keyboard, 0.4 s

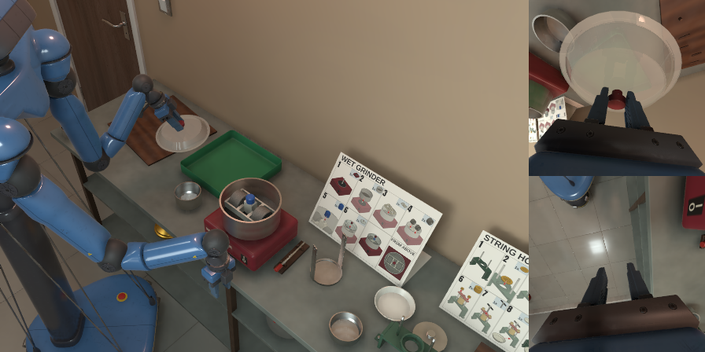R -134 1360 916, 0 100 0, 70 0 71, 36. L -329 1250 1593, 48 87 8, -6 -6 100, 31. Base. Camera 2278, 0 69 72, 100 0 0

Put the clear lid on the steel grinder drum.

L> d60 r11 s78 k2 j1 x31
